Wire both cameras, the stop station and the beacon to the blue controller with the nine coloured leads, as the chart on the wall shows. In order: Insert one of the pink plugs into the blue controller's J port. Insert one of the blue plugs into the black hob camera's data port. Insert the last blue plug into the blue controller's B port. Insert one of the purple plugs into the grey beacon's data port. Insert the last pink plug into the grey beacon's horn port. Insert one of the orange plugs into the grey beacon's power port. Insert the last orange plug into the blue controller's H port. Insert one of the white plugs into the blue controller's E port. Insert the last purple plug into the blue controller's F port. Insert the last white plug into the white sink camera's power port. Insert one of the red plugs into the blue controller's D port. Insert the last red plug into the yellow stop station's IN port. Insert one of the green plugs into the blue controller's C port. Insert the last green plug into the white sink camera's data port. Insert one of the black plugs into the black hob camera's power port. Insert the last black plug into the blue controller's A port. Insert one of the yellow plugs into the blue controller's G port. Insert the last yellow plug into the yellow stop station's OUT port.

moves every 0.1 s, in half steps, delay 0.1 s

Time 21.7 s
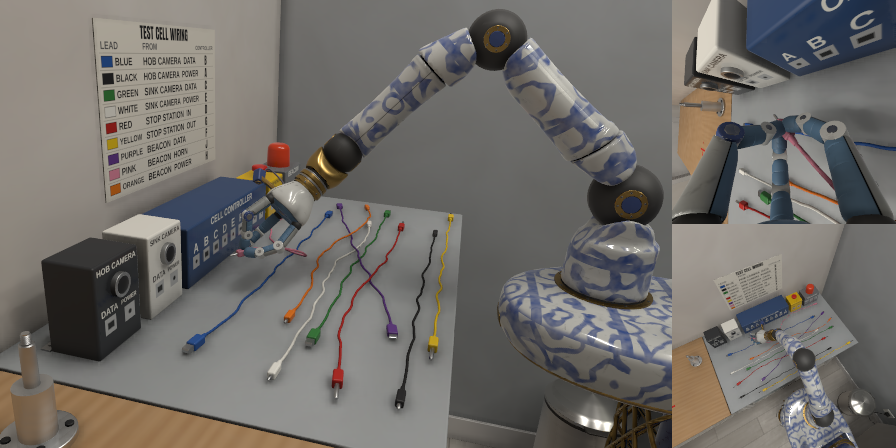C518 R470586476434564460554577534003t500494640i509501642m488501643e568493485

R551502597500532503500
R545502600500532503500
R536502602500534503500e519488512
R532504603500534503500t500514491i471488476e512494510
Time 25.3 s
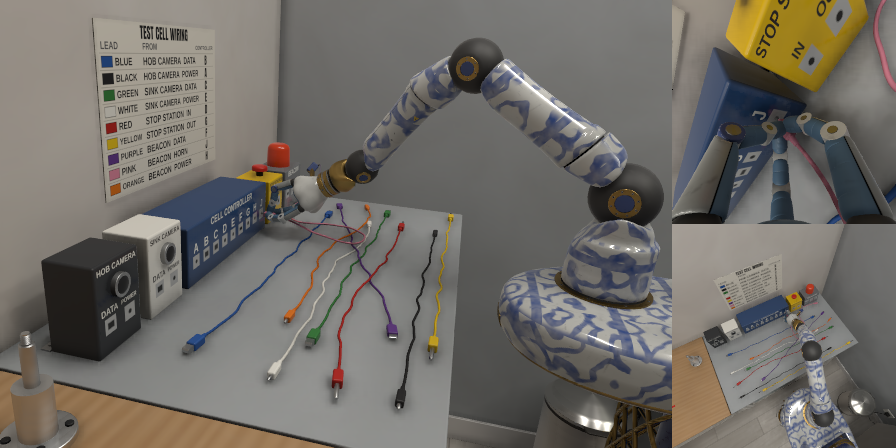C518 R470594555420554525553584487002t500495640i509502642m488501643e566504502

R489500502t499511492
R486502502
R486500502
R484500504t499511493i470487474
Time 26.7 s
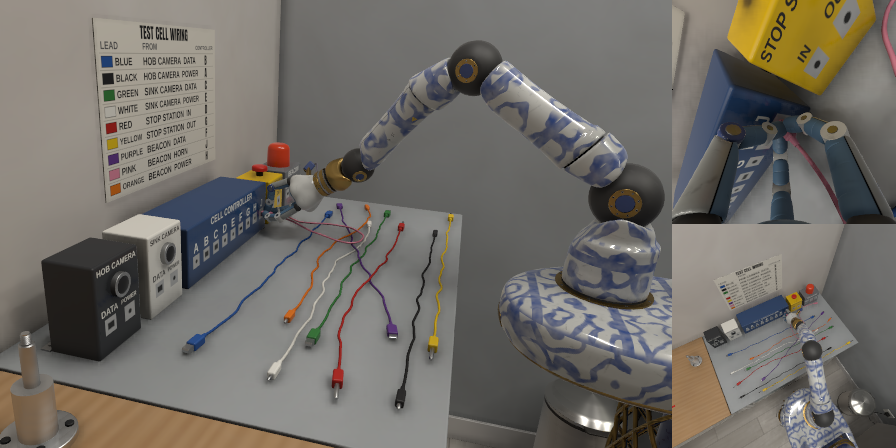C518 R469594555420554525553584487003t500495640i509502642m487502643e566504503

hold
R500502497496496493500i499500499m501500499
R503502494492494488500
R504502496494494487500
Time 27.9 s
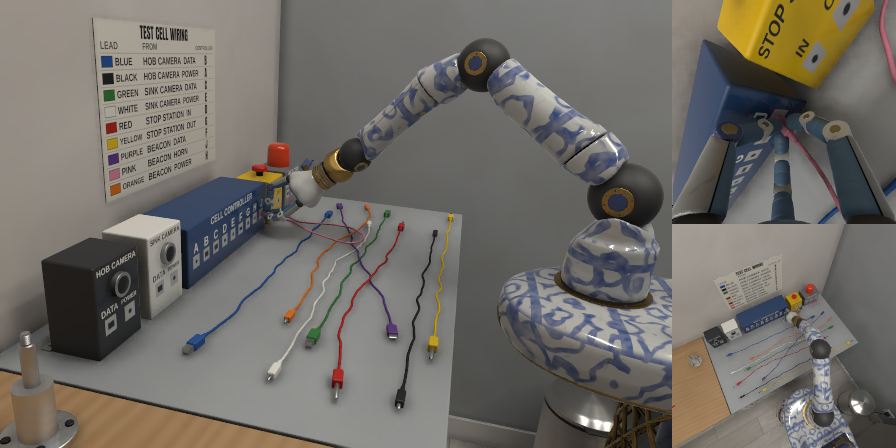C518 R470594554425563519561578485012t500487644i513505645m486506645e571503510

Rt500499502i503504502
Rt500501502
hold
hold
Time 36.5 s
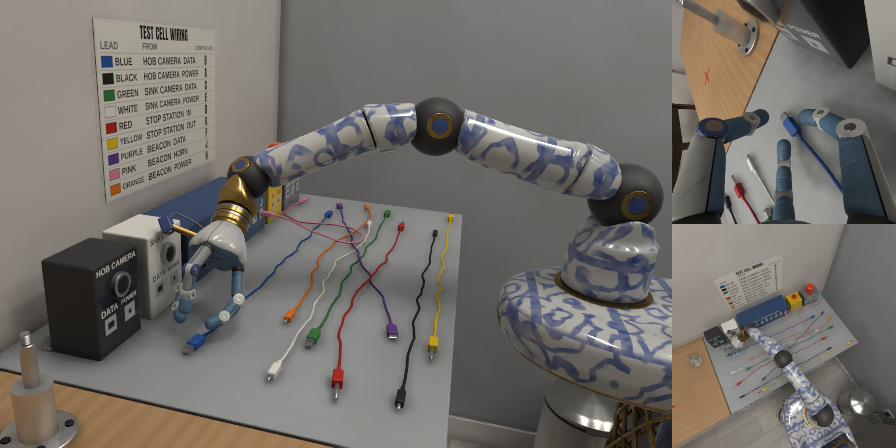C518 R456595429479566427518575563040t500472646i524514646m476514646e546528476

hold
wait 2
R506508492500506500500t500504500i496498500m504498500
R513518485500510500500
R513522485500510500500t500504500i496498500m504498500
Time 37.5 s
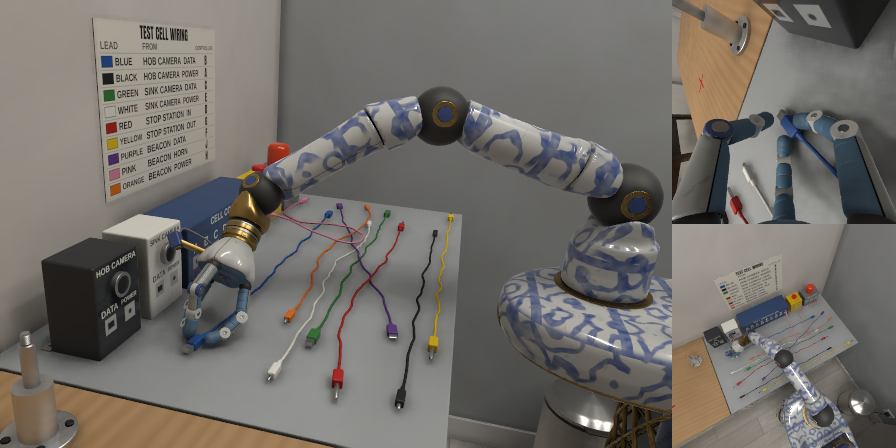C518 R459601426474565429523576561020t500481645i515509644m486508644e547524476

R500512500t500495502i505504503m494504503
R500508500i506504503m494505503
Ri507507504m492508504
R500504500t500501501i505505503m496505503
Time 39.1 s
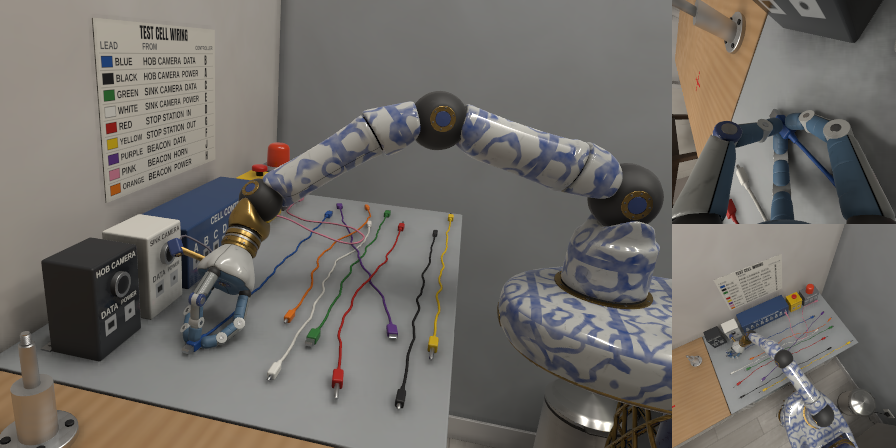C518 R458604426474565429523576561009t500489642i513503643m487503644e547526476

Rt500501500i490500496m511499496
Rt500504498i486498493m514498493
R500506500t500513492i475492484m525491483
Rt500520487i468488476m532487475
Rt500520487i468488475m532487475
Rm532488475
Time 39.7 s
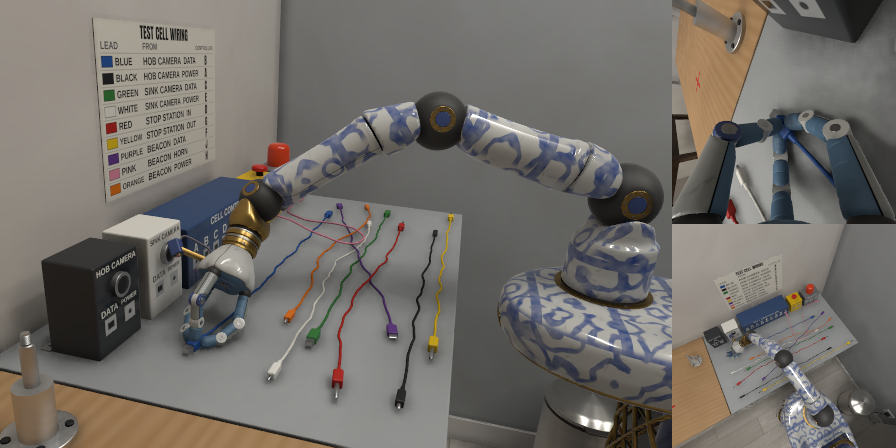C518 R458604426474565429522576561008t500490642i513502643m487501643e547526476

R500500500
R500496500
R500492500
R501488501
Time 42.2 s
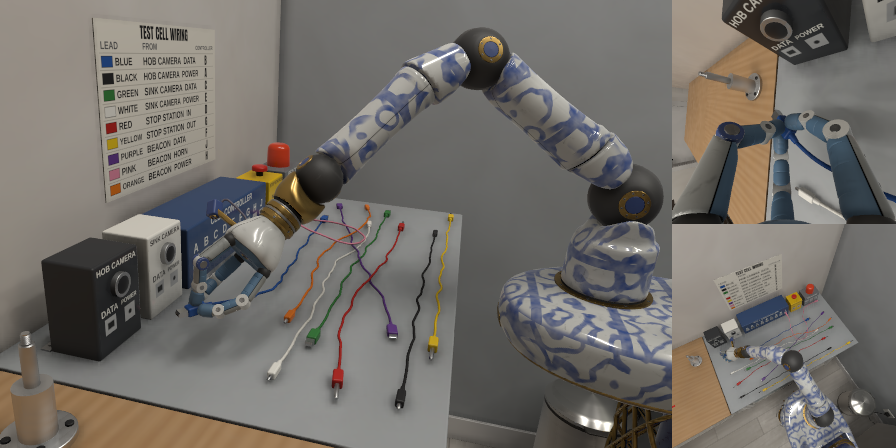C518 R462587418437563454550578537006t500493641i513503643m488503643e558506486

R496484496498532504500e482558557
R495492486498534504500
R494502484498542504500
R491504487498546507500t500512492
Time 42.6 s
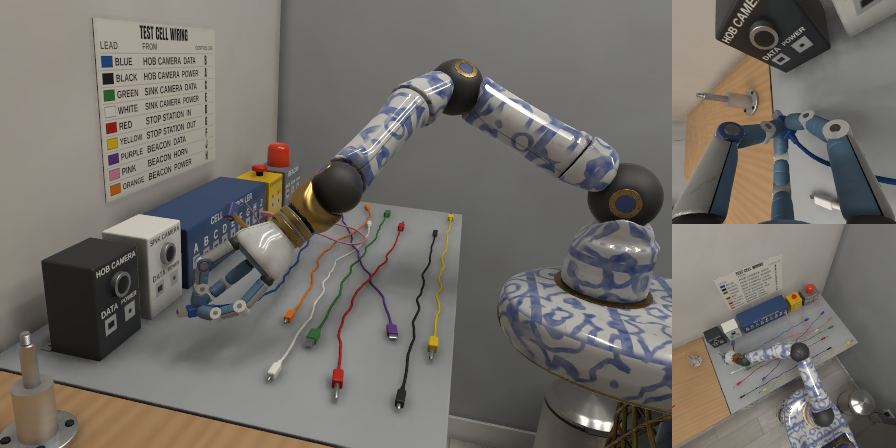C518 R462586418428562468556579525006t500493641i513503643m488503643e555514493

R487504485500548506500m535489471
R481508485501548504500
R477512486501548504500t500512493i465490471
R472516487501542504500i464490471
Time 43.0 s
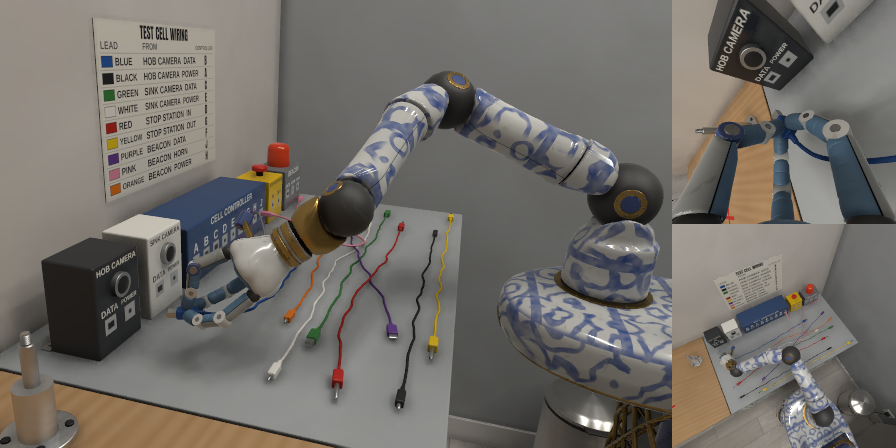C518 R458588416419559498559581502006t500493641i513503643m488503643e549520477

R466520490501536504500
R465524494500528503500m536489471
R466526496501518501500t500511493
R475520499501510501500
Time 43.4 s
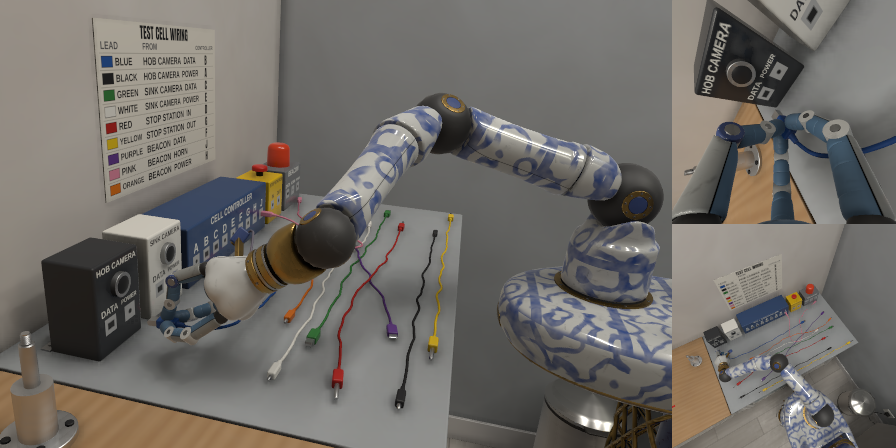C518 R451592415420557518556582488006t500492641i513503643m488503643e546529464

Ri464490470m536489470
hold
hold
R499500499
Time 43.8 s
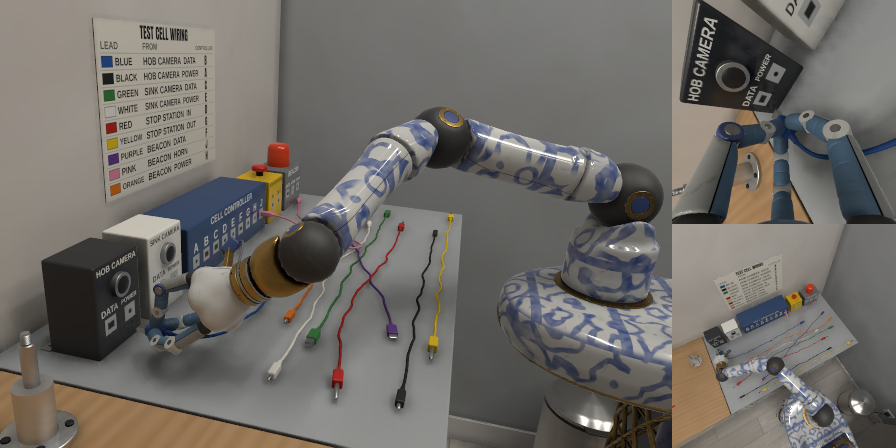C518 R448594415420557520555582487006t500492641i513503643m488503643e545531463

Rt500510494m536490470
hold
hold
R487500501501502501500
R473500500
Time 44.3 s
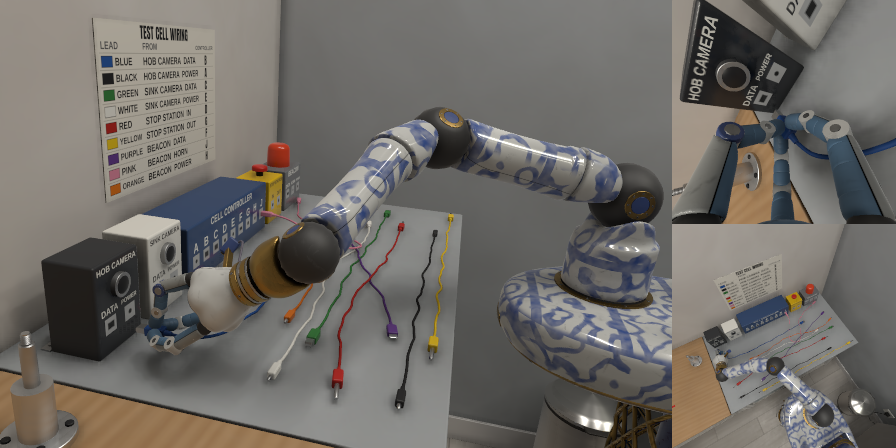C518 R448594415420557520555582487006t500492641i513503643m488503643e545531462

R467502500500502500500
R470500503500502500500
R476500503500502500500t500509495
R483498502
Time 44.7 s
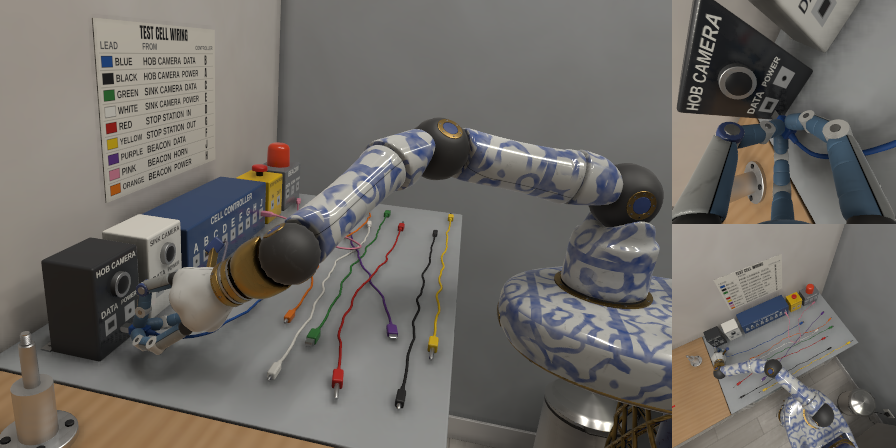C518 R441594415421557522555582486006t500492641i513503643m488503643e545536458

R491498502i463491470
hold
hold
hold
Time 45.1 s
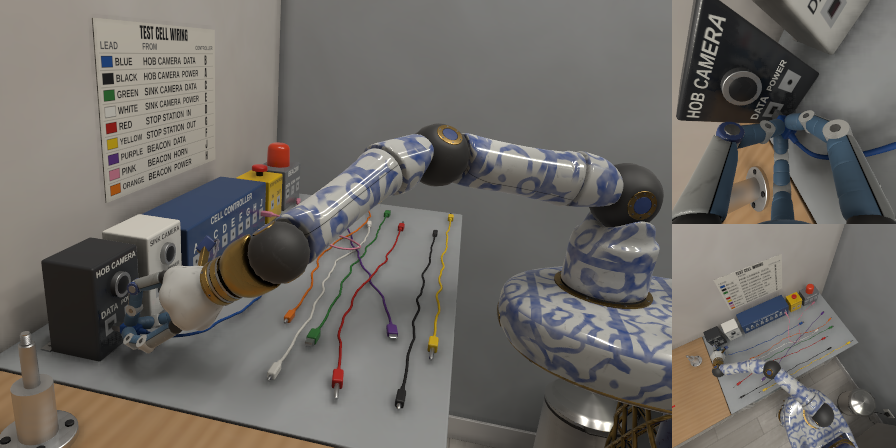C518 R440594416421557522555582486007t500492642i513503643m488503643e545536457

R496500501
R491500502501500499500
R491500502t500508495
R491500502
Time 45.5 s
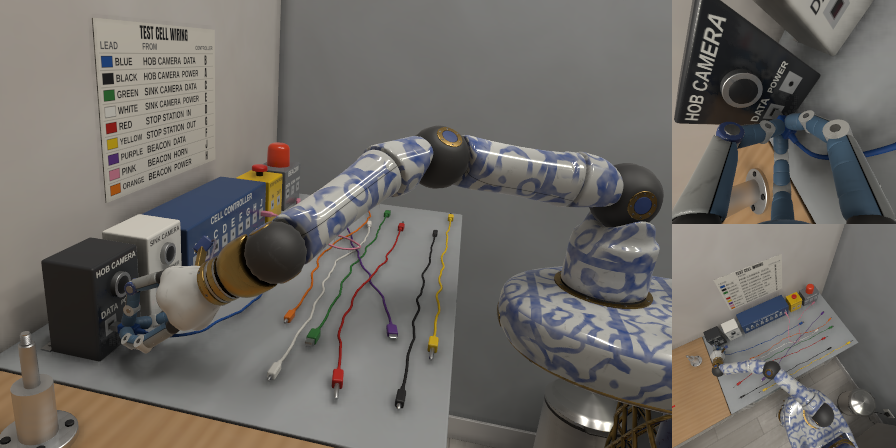C518 R438594416421557522555582487007t500492642i513503643m488503643e545537456

R491500502
R491500502t500508496m536491471
Ri464492471
hold
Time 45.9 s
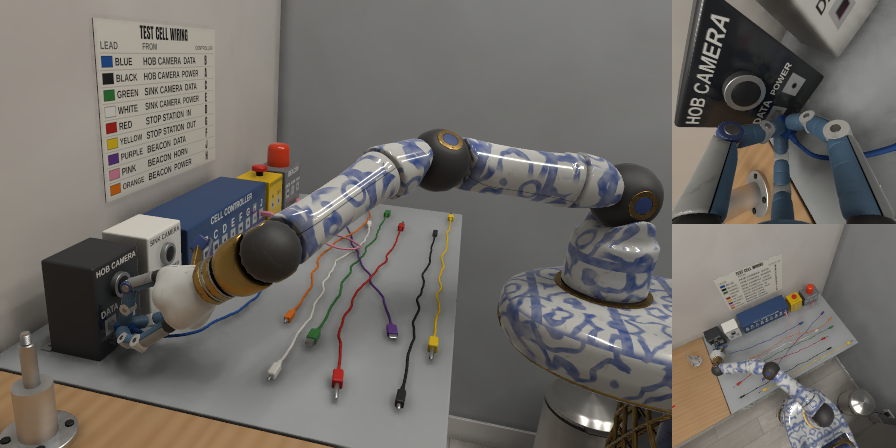C518 R437594416421557522555582487007t500492642i513503643m488503643e545538455

hold
R491502502
R487502504t500507496
R487502504
R487500504
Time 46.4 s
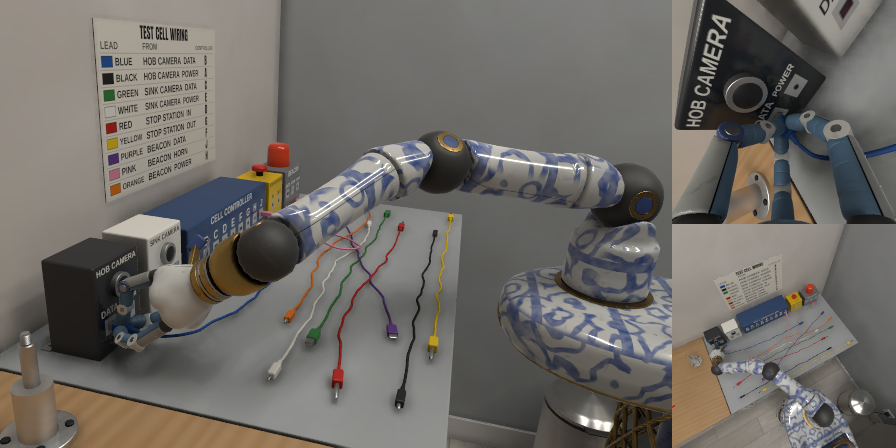C518 R436594416421557522555582487007t500493642i513504643m488503643e545539455

R486500505t500506497
R486500505m536491471
R484502504
R483506505
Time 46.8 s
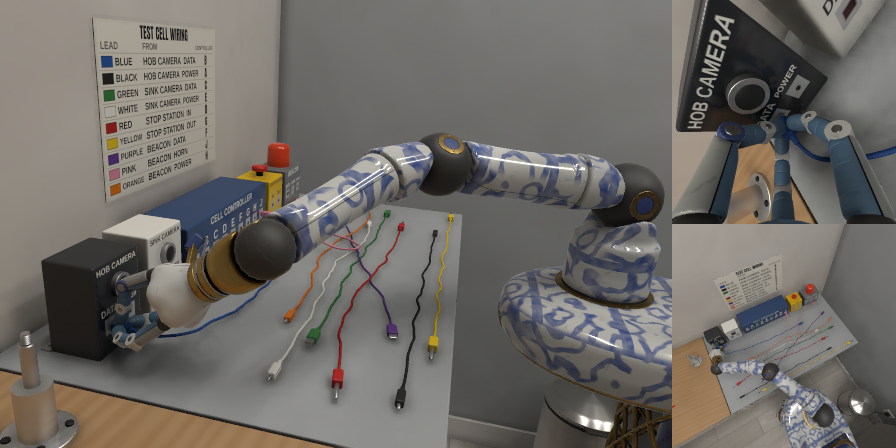C518 R436594416421557522556582487006t500494641i513505643m488504643e545540454

R483506505t500515488i469484475m531485475
R486504505
Rt500515489
hold
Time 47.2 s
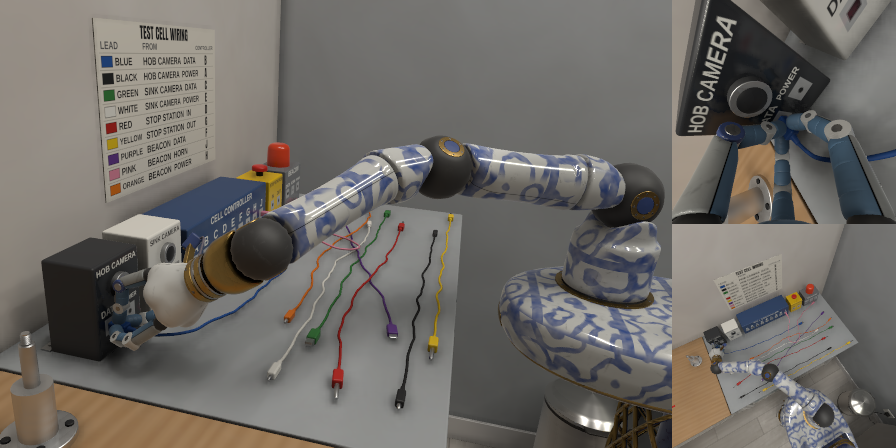C518 R435594417421557523556582487006t500495640i514504643m488504643e545541453

hold
R486504505
R484502504
R484504504
R484506504
hold
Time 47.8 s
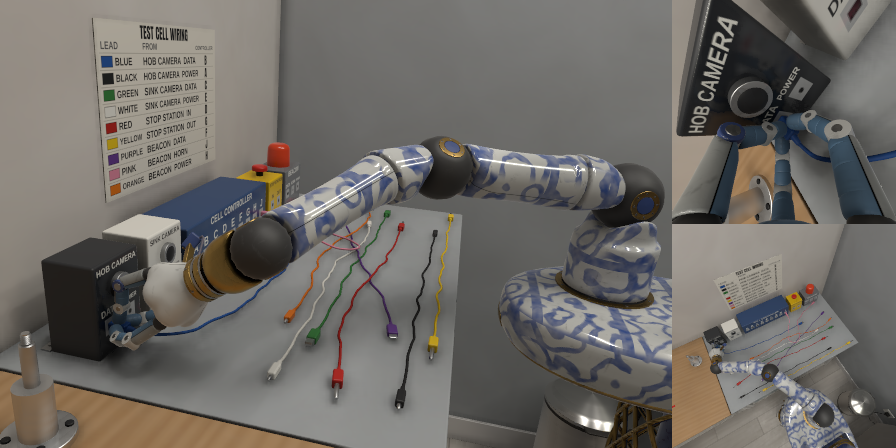C518 R434594417421557523556582487005t500495640i514504643m488504643e545541453

R484508506
R483510505
hold
hold
R483512505
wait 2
R493506501
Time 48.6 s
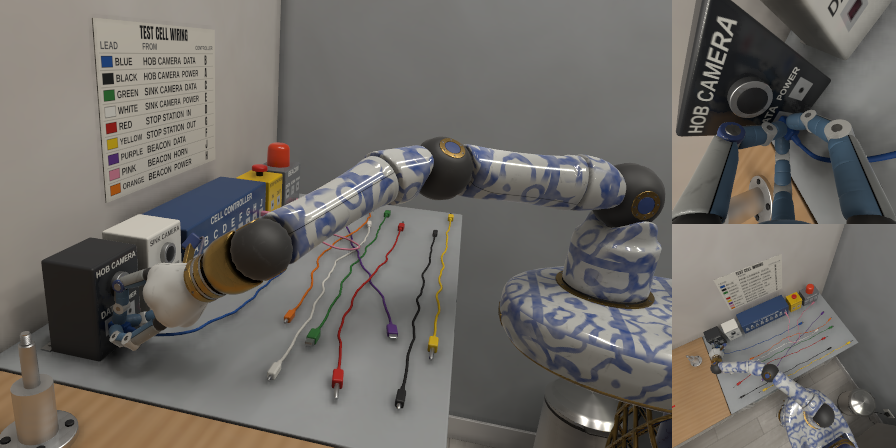C518 R434594417421557523555582487005t500495639i514504643m488504643e545541453

R501502499t500510494i475488483m524488483
R503500500t500504498i490496496m509496496
Rt500500499i500501500m500501500
R503494500t500500499i500501500m500501500
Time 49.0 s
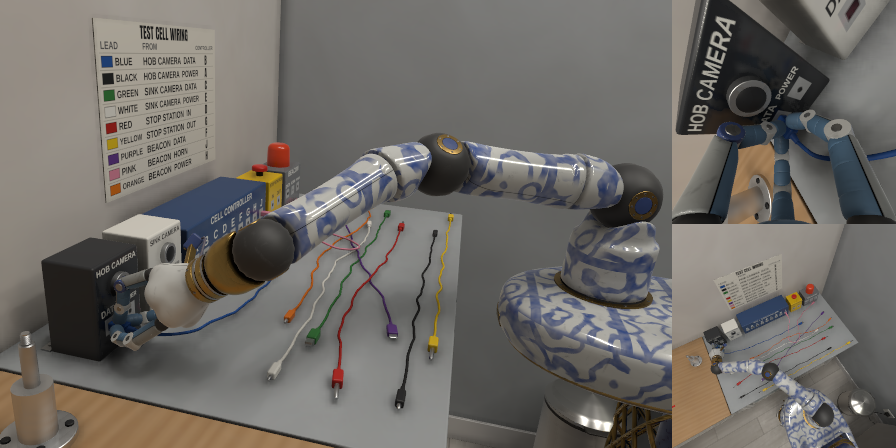C518 R435594417421557523555582487007t500494641i514503644m488504644e545540454

R509490498t500501499m501500500
R517482495m501500499
R527476494t500497500i501502499m498502499
R531474493t500495500i502502499m497503499
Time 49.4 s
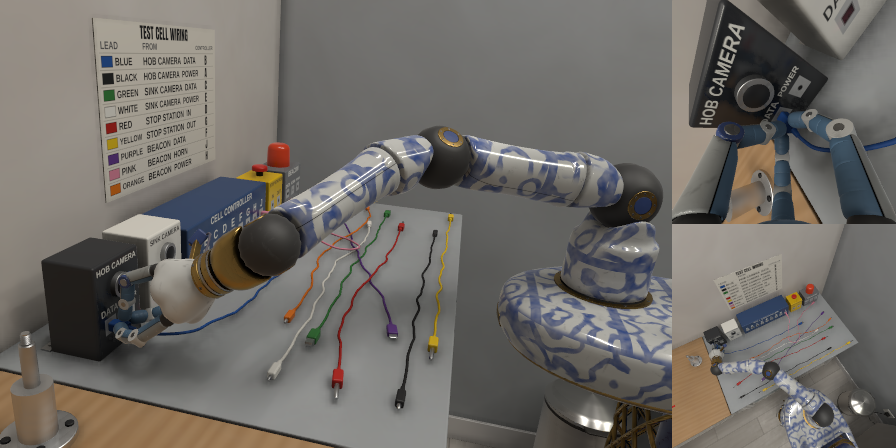C518 R438591416421557522555582487008t500494640i516505644m487505644e545537455

R530478494t500491503i504504501m495504501
R517488495t500489505i504504502m495504502
R506496500t500489505i503505502m496504502
Rt500491504i502504502m497503502
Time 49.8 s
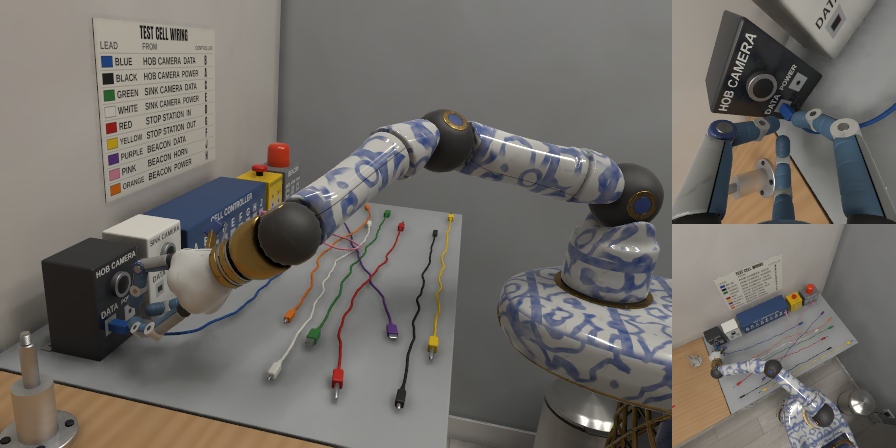C518 R443588414421557522555582487022t500484643i519508645m482509645e546531458

Rm498503501
R501498501t500494502i504503501m496503501
R511490512500510500500t500494501m496503501
R521482529500522500500
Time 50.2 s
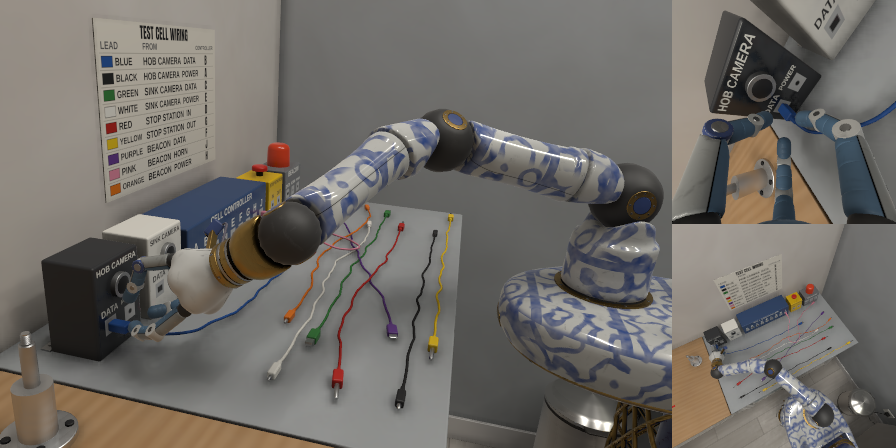C518 R444587416421557525555582485035t500474647i522513647m478513646e546530458

R531482555500528497500i502501500e502484520
R537488580499532496500
R539494600497532497500
R540498607499530499500m499500500
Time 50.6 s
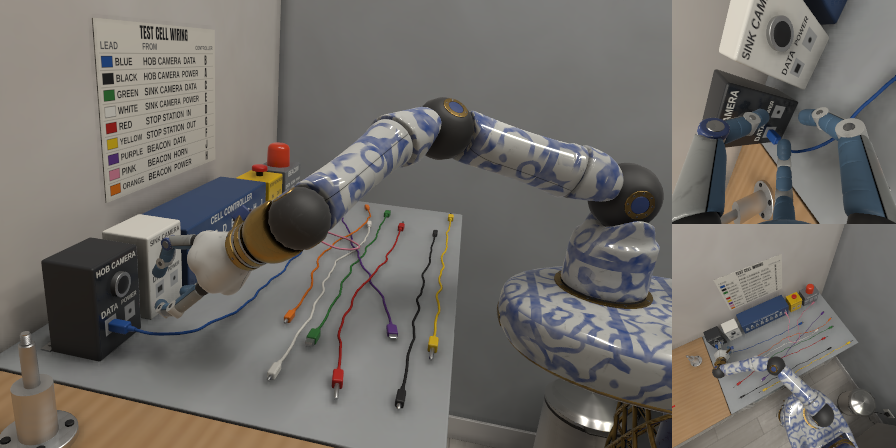C518 R450584429428558538552581474040t500472647i524514647m477514647e546527463

R542502611500530497500
R542502611500532497500
R540502612500532497500
R540502612499530496500
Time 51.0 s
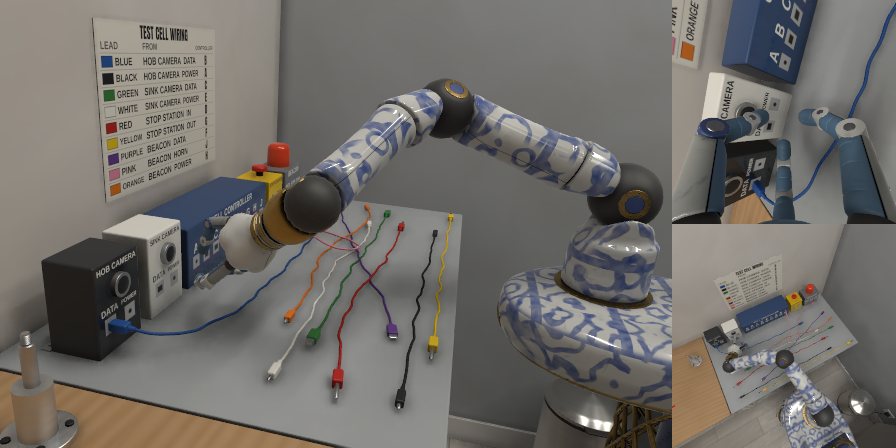C518 R461585456440559554545581461040t500472647i524514647m476514647e549519479

R540502612497530497500e516486559
R542502611497532497500e517490557
R542502611499532499500e519490553
R539502611499530499500
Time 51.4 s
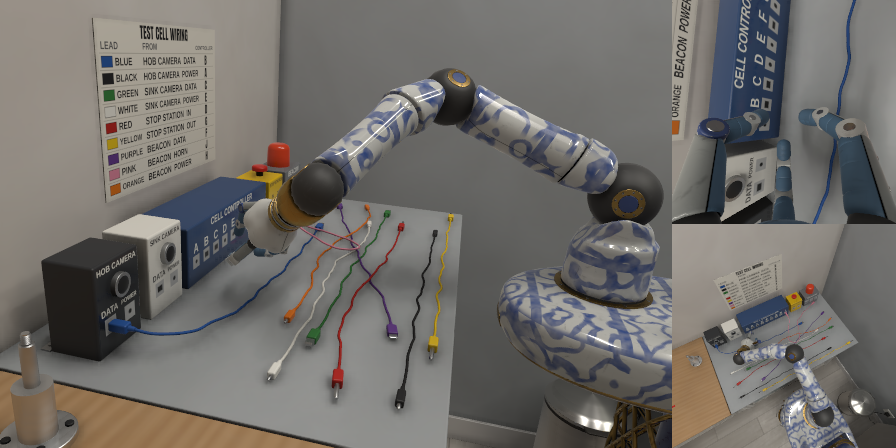C518 R469585477452561563537579452040t500472647i524514647m476514647e552517488

R540502612499530499500
R540504612497530497500
R542502611497530497500
R540502609499530499500e525500548
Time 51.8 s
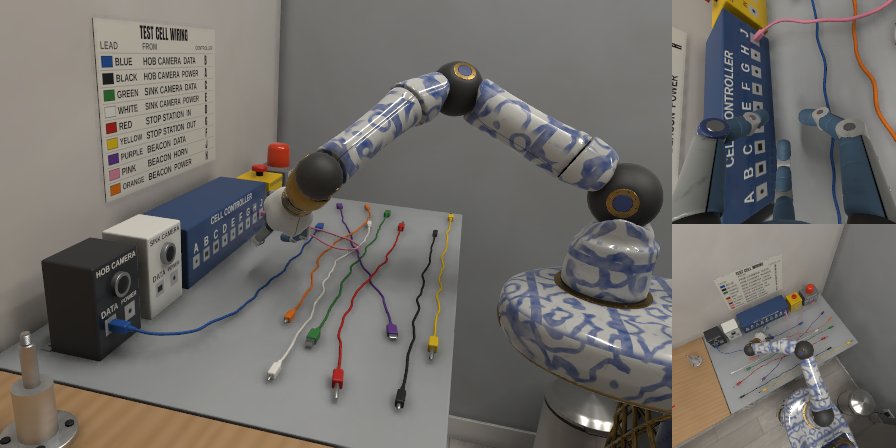C518 R479586504469562572525578443040t500472647i524514647m476514647e559513502

R540504609499530499500
R539504611499530499500
R539504611499530499500
R540504609499530499500
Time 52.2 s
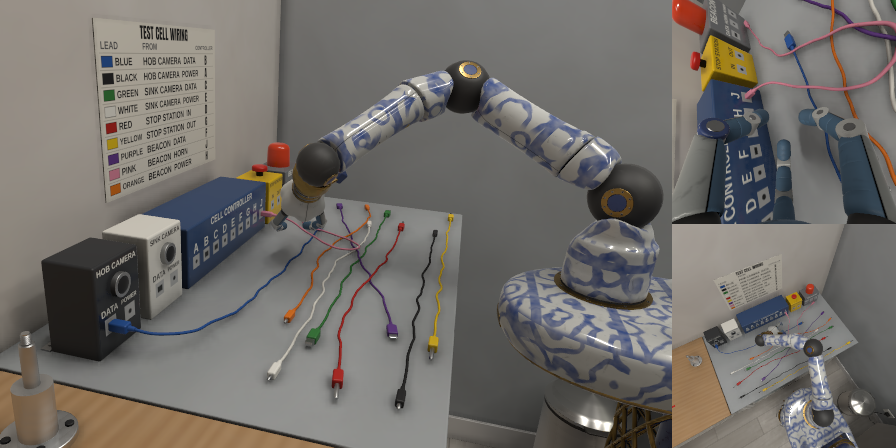C518 R488587525484563576514577438040t500472647i524514647m476514647e564513509

R539504611499530501500e524510541
R539506608499528501500e521516541
R535512598499528499500
R529520582499526499500
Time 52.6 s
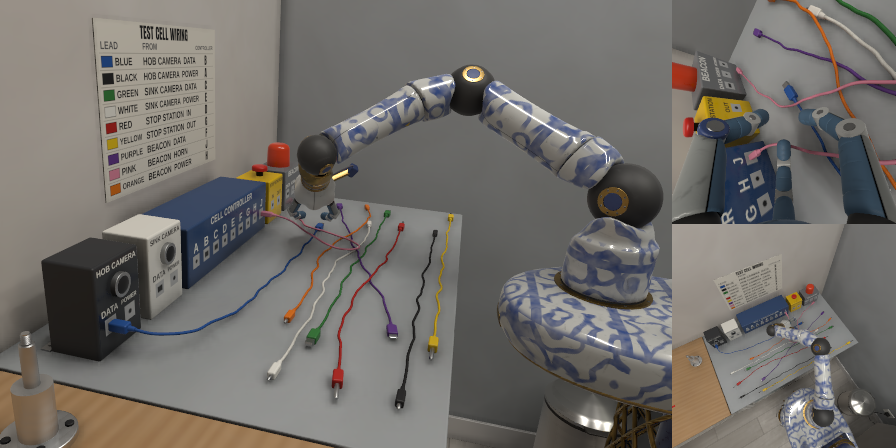C518 R498589551503565576498576435040t500472647i524514647m476514647e569516519

R519530553499522501500
R511534530499518501500
R504522513500512500500
hold
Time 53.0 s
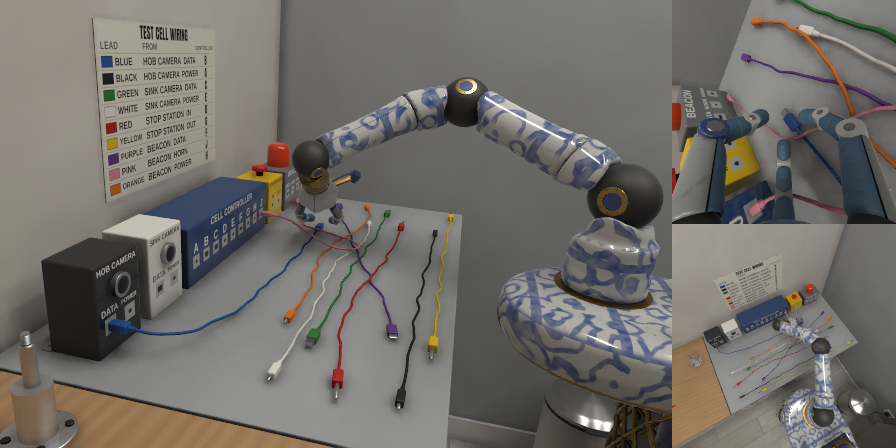C518 R501595559513566574489575435040t500472647i524514647m476514647e567522521

hold
hold
R500502506493500501500t500503500i498499500m503499500
R499504514486500502500t500505500i496498500m505498500
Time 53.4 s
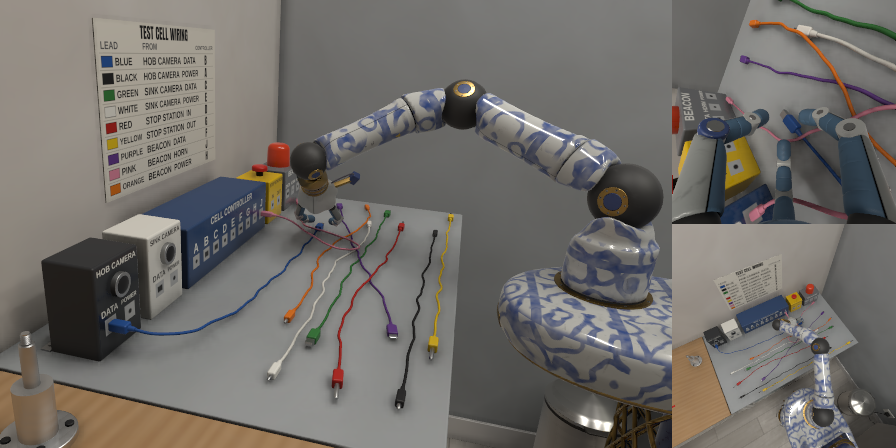C518 R501595560513567573489574434040t500472647i524514647m476514647e568522521

R498506521479502503500t500505500i496498500
R496508525473504506500t500504499i495497498m505497498
R496510528471506507500t500512495i485491493m515491493
R497512527473504506500t500501500i499500500m500499500
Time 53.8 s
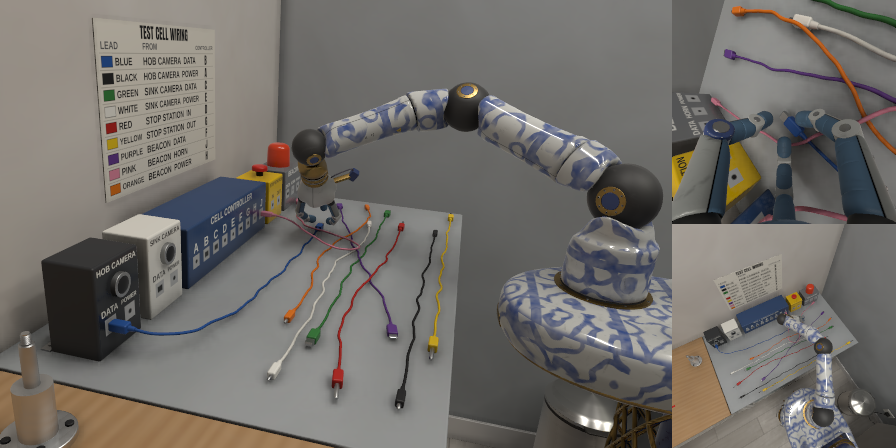C518 R500597565512580559484560422024t500479645i517510645m483510645e571525525

R498514518481502503500t500498501
R499518511489502502500
R500518506
R500516503499500501500t500497501i504502501m496502501
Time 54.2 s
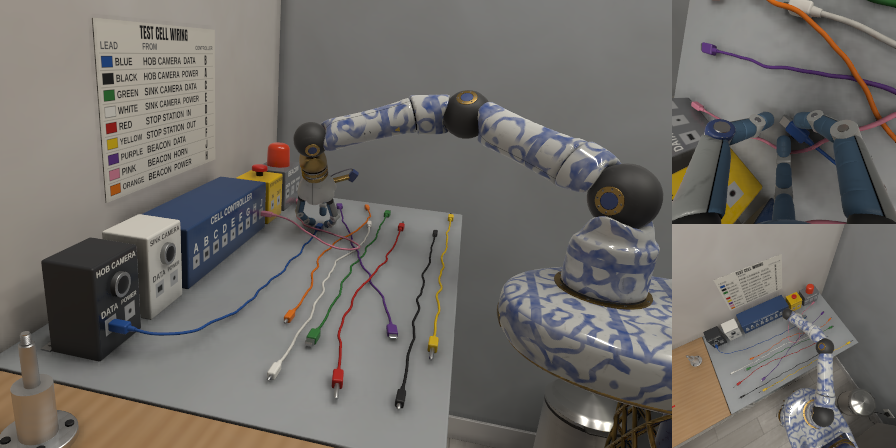C518 R500601567512585551482552417028t500478646i519511646m481510646e571528528

Rt500491500i508504500m492505500
R501502501
R499500496i508505501m492506501
R496500484i507505501m493505501
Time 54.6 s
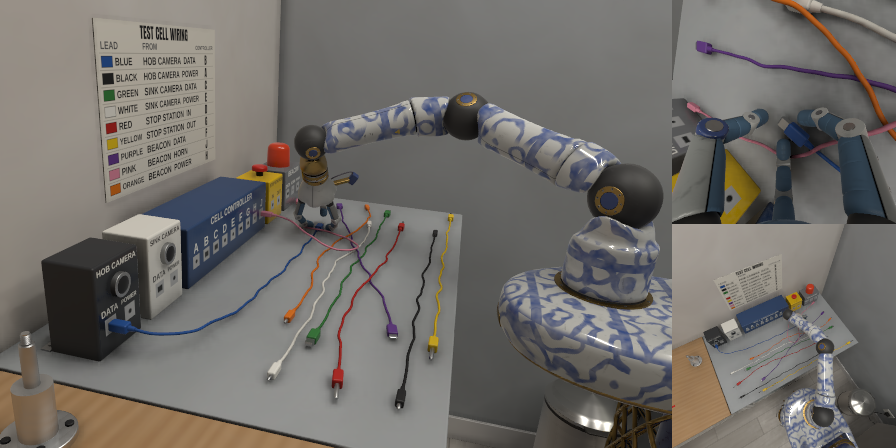C518 R500602567511585551481552417042t500469646i525513646m476513646e571528528

R494502476m494505501
R494502473i505504501m495505501
R493502471i503504501
R493502471t500502500i500502501m500502501
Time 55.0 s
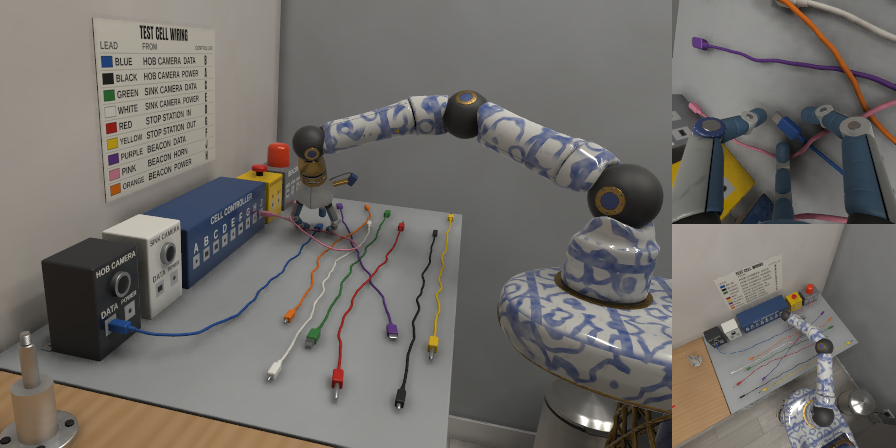C518 R499602563511585551481552417047t500469646i528514646m472514646e571528527

R497504481501500499500t500504501i496500501m504500501
R499504493504500499500t500504500i494498500m506498500
R501504504509500498500t500505500i495500500m505500500
R502504514516500496500t500505500i495500500m505500500e493508495
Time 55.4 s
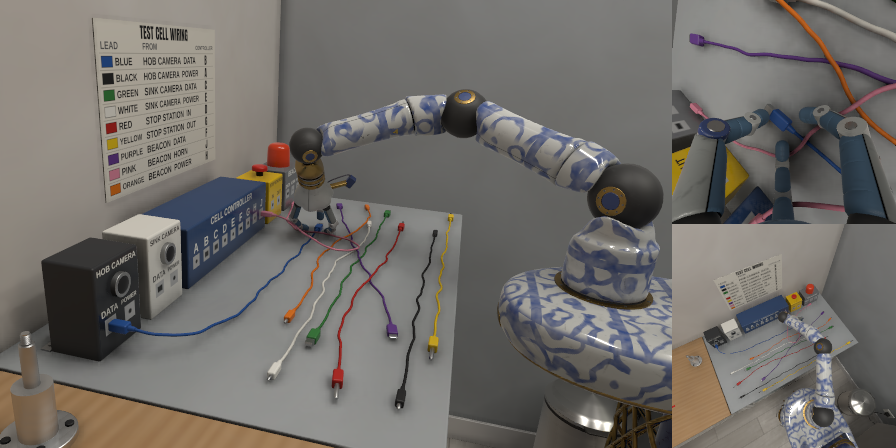C518 R498602560512584554482555418039t500473647i524512646m476512646e569527525

R504504516520500495500i496499501m504499501
R504504513523500495500i497499501m504499501
R501508507529500493500t500507497i493497497m507497497
R501510501533500492500t500501499i499501500m501501500
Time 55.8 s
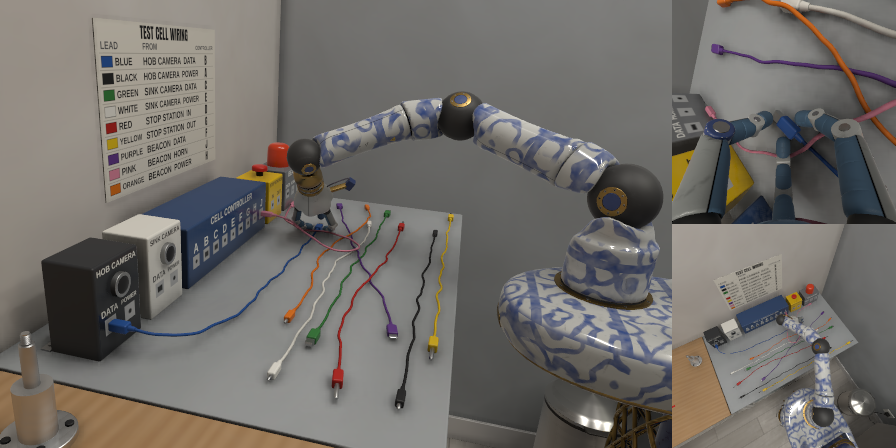C518 R499602563515573567484568429028t500478646i519510646m481510646e566529522

R499508499523500495500
Rt500497502i502503503
R501504501t500498501i503504502m497504502
Rt500501501i501502502m500502502
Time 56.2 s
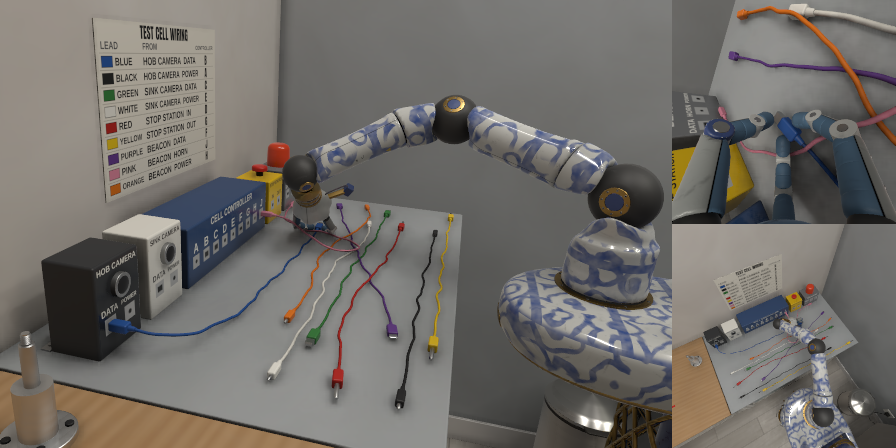C518 R499602563516566574485575436026t500477647i517509645m482509645e564530520

Rt500503499i498500500m502500500
R501506501t500510496i490495496m510495496
Rt500516492i481490489m519491489
Rt500514493i482491490m518492490
R500502500t500494503i504505503m497506503
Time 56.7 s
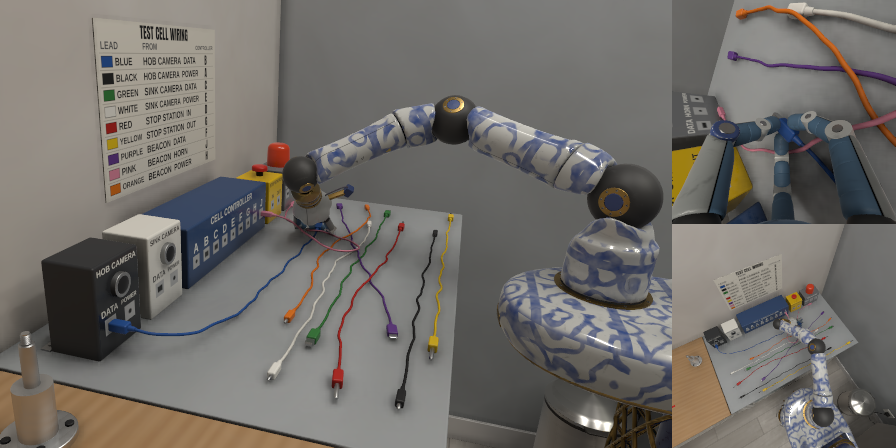C518 R499603563516566574485575436010t500490641i513504643m486504643e564530520

R500502500t500492504i501504502m500505502
R500504500t500500501i491498497m509499497
Rt500512495i481492490m518493490
Rt500514493i480492488m519492489
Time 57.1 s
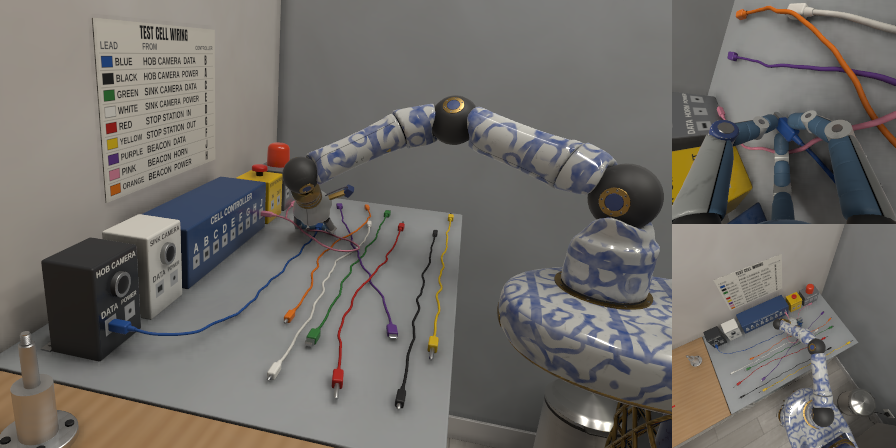C518 R499603563516566574485575436011t500488643i513504644m486503644e563530520

R500504500t500509496i483494491m517495491
Rt500503499i487497494m513498495
Rt500504498i486496493m515497493
R501504501t500513493i475490484m525491484
